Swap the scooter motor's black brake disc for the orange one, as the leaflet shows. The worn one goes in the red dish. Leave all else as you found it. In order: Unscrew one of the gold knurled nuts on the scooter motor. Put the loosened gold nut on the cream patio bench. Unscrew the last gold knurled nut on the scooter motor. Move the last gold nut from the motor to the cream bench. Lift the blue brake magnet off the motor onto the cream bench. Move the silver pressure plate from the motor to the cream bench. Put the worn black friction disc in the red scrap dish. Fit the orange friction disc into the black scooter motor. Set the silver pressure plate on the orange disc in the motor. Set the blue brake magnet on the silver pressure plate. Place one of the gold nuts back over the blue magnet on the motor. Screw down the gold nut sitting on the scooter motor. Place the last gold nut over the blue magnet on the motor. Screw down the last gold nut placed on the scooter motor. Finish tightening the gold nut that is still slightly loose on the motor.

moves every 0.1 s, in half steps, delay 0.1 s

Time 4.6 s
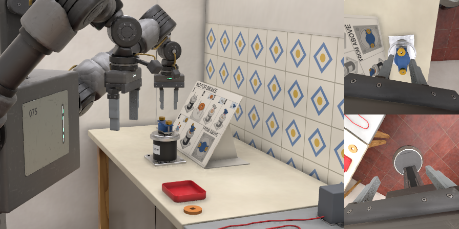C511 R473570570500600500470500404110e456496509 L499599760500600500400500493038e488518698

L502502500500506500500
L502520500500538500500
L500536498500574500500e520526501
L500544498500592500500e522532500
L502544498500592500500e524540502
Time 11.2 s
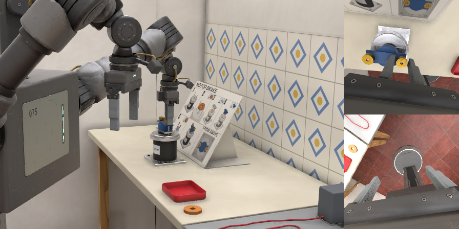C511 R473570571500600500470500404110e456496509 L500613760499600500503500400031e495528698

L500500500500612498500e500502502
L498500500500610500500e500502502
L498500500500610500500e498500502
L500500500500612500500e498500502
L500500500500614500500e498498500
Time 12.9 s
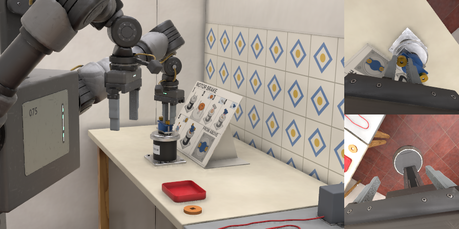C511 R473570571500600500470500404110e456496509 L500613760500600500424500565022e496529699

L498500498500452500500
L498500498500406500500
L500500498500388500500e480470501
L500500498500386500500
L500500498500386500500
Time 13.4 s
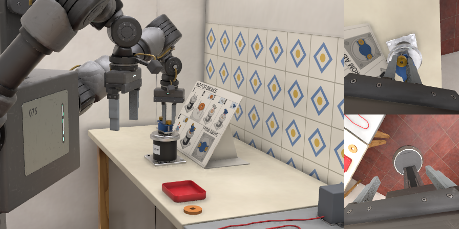C511 R473570570500600500471500404110e456496509 L500612760500600500400500494022e492524699

L500500498500386500500
L500500498500386500500e474470502
L502500498500388500500
L502500498500386500500
L502500498500388500500
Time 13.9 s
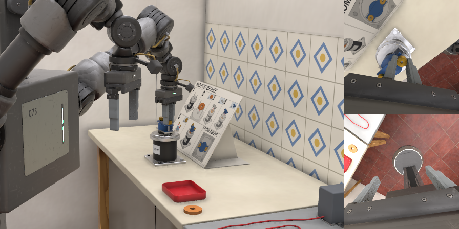C511 R473570571500600500471500404110e456496509 L499612760499600500457500410022e486517700

L502500500500388500500
L502500500502388500500e469478508
L502500500502386500500
L502500500502386500500
L502500500502386500500
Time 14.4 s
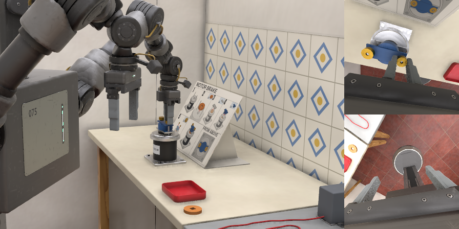C511 R473570570500600500470500404110e456496509 L499612759499600500558500418022e478512702

L502500500502388500500e482492507
L502500502502388500500e494498502
L502500502502386500500e502500500
L502500502502386500500e504500498
L502500502502388500500e502500498
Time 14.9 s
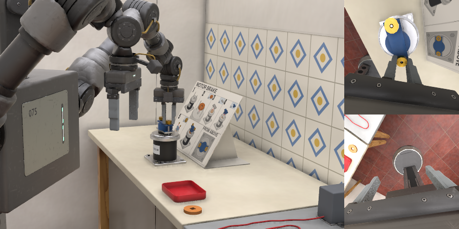C511 R473570570500600500470500404110e456496509 L500612759500600500599500510022e475511703

L500500502502388500500e502500498
L500500502500388500500e502500500
L500500502500386502500e500500500
L500500500500388502500e498500500
L500500500500388500500e500500500
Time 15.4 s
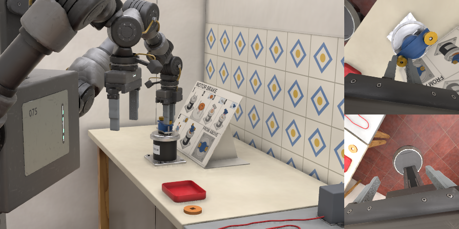C511 R473570570500600500470500404110e456496509 L500612760500600500540500592022e475511703

L498500500500396500510e504500498
L498500500500434500509
L498500500500476500500
hold
L500500500500508500500
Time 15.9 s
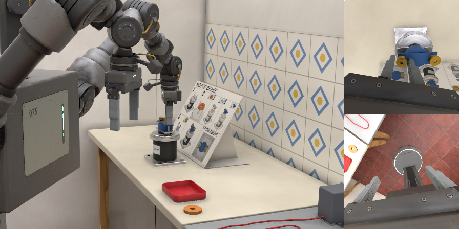C511 R473570571500600500471500404110e456496509 L500612760500600500490500599031e475511703

L500500500500548500500
L500500500500590500500
L500498498500608500500
L500498498500612500500
L500500500500614500500
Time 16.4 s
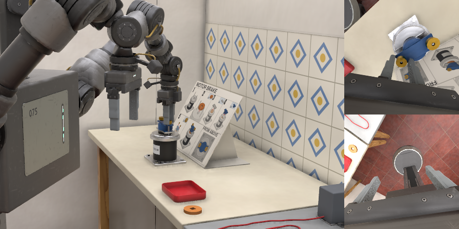C511 R473570571500600500470500404110e456496509 L500612760500600500562500578031e481513701

L500500500500612500500
L500500500500612500500
L500500500500610500500
L500500500500612500500
L498500498500612500500
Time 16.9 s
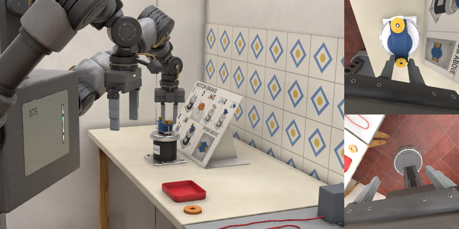C511 R473570571500600500470500404110e456496509 L500612760499600500599501485031e489519699

L498500500500612500500
L500498500498610500500
L500500500498612500500
L498500500500612498500
L500500500500612498500e510516499
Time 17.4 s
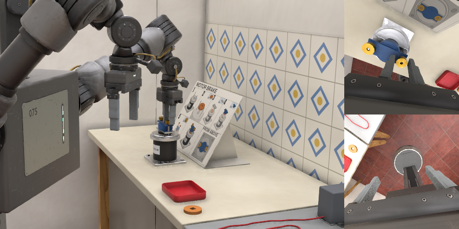C511 R473570571500600500470500404110e456496509 L500612760500600500535500406031e494527699

L500498498500612500500e504508502
L500498498500612500500e500502502
L498500500500612500500e498498502
L498500500500612500500e496496502
L500500500500614500500e500500500
